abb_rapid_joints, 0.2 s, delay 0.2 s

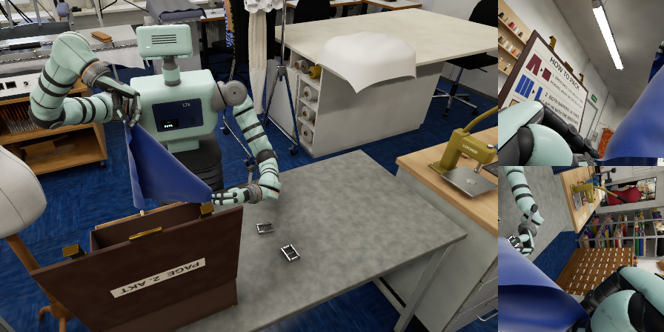R joints 107 56 -41 78 130 -101 -13, 545 -126 561, 58 -4 -81, 6 100 0, 0, tips 8 36 104, 17 35 103, 3 41 107. L joints 38 22 -10 86 134 -53 4, 549 53 278, -19 -98 -4, -86 18 -48, 0, tips 12 -33 105, 18 -38 104, 3 -38 105. Torso joints 258. Base. Camera 1261 -24 935, -77 20 -61, 27 96 -2
T_ROB_R: MoveAbsJ [107.4,55.9,-41.0,77.6,129.6,-101.2,-13.1], vmax, fine, tool0;
T_ROB_R: g_MoveTo 0.0;
T_ROB_R: Set_thumb [7.7,36.2,103.9];
T_ROB_R: Set_index [17.4,35.2,102.8];
T_ROB_R: Set_middle [2.7,41.0,106.5];
T_ROB_L: MoveAbsJ [37.7,22.1,-10.4,85.6,133.7,-53.2,3.7], vmax, fine, tool0;
T_ROB_L: g_MoveTo 0.0;
T_ROB_L: Set_thumb [11.5,-33.2,105.0];
T_ROB_L: Set_index [17.7,-38.3,104.2];
T_ROB_L: Set_middle [3.1,-37.8,104.8];
Set_torso [257.7];
Set_base [0.0,0.0,0.0];

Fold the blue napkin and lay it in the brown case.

T_ROB_R: MoveAbsJ [107.4,55.9,-41.0,77.6,129.7,-101.3,-13.2], vmax, fine, tool0;
T_ROB_R: Set_thumb [18.7,72.5,80.6];
T_ROB_R: Set_index [13.3,14.9,88.7];
T_ROB_R: Set_middle [5.3,25.1,96.5];
T_ROB_L: MoveAbsJ [36.8,22.9,-9.6,85.9,134.8,-54.4,3.7], vmax, fine, tool0;
T_ROB_L: Set_thumb [18.0,-71.6,80.5];
T_ROB_L: Set_index [14.1,-14.8,89.3];
T_ROB_L: Set_middle [5.4,-25.3,96.5];
Set_base [0.0,-0.1,0.0];
